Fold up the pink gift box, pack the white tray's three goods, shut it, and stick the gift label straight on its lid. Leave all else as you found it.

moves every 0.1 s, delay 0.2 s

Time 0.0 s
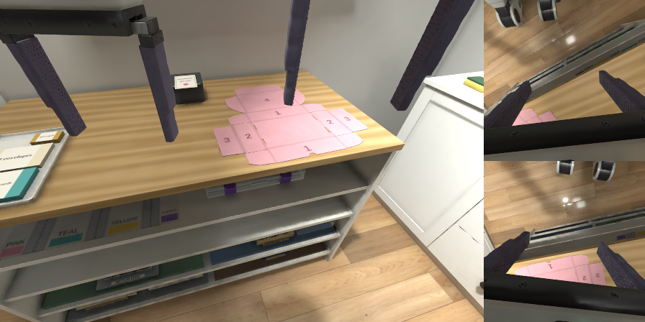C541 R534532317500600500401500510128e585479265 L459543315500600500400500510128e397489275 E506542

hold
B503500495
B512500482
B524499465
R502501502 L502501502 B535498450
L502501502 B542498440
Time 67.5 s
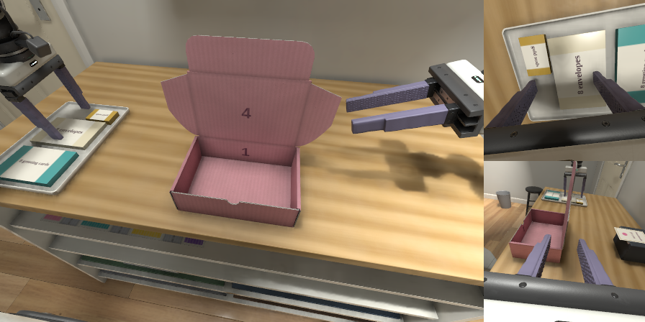C547 R547556329407534515516500599050e629547248 L390589368501600508484508402106e383519287 E510548

L499493498500500500500
L498493486495500501500
L496495475492500501500
L497497481494500501500
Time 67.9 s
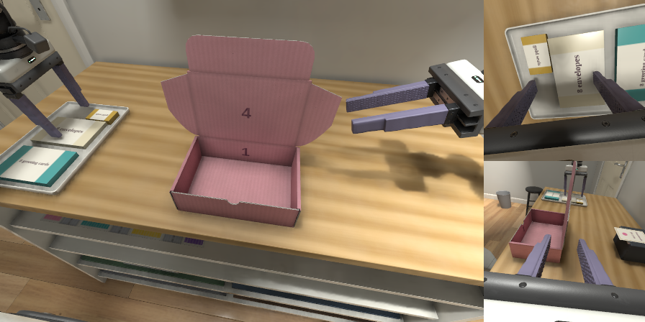C547 R547556329407534515516500599050e629547248 L390587368501600508484508402106e383518287 E510548

L498499493
hold
hold
L500504501
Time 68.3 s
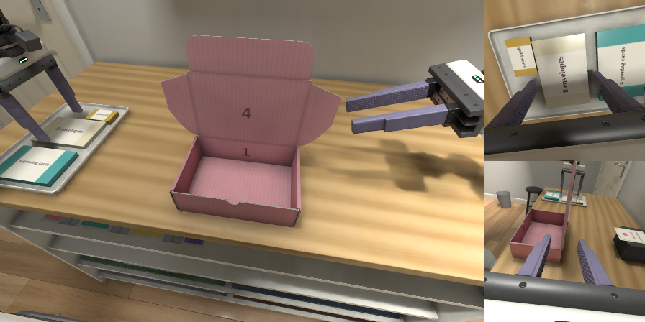C547 R547556329407534515516500599050e629547248 L388586361500600500484500401106e382518285 E510548

L500508502
L500511502
L500511501
L500510500
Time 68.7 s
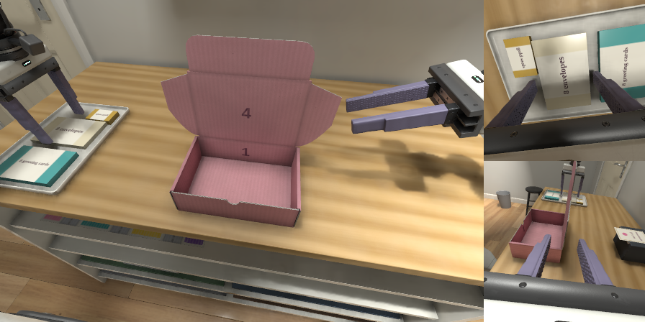C547 R547556329407534515516500599050e629547248 L388588361500600500484500401106e382518286 E510548

L500507499
L500503500
hold
hold
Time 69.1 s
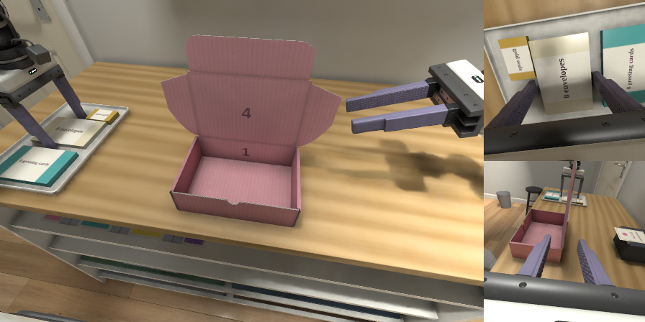C547 R547556329407535515516500599050e629547248 L388592361500600500484500401106e382520286 E510548

hold
L500500500500500500497
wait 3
L500500500500500500497
hold
L500500500500500500497
